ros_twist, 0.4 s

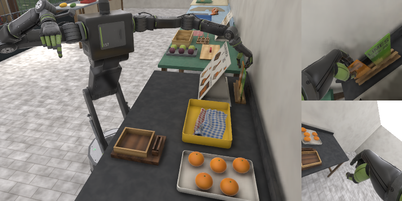R 389 -360 412, 32 -5 -95, 93 -17 32, 15, tips 15 26 124, 15 68 125, 7 43 75, -10 40 66, -22 39 59. L 534 661 163, -1 0 -100, -81 -59 1, 19, tips 15 -30 125, 21 -64 125, 4 -63 125, -12 -64 122, -28 -66 109. Base. Camera 1339 -525 711, -73 46 -51, 54 84 -2

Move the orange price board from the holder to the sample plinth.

right_twist: {linear: {x: 0.000, y: 0.000, z: 0.000}, angular: {x: 0.00, y: 0.00, z: 0.00}}
right_gripper: {position: 0.015}
right_thumb: {thumb_x: 0.000, thumb_y: 0.000, thumb_z: 0.000}
right_index: {index_x: 0.000, index_y: 0.000, index_z: 0.000}
right_middle: {middle_x: 0.000, middle_y: 0.000, middle_z: 0.000}
right_ring: {ring_x: 0.000, ring_y: 0.000, ring_z: 0.000}
right_little: {little_x: 0.000, little_y: 0.000, little_z: 0.000}
left_twist: {linear: {x: 0.000, y: 0.000, z: -0.019}, angular: {x: 0.00, y: 0.00, z: 0.00}}
left_gripper: {position: 0.005}
left_thumb: {thumb_x: 0.000, thumb_y: -0.015, thumb_z: 0.000}
left_index: {index_x: 0.000, index_y: 0.016, index_z: 0.000}
left_middle: {middle_x: 0.000, middle_y: 0.015, middle_z: 0.001}
left_ring: {ring_x: 0.000, ring_y: 0.016, ring_z: 0.000}
left_little: {little_x: -0.001, little_y: 0.018, little_z: 0.000}
cmd_vel: {linear: {x: 0.000, y: 0.000}, angular: {z: 0.000}}
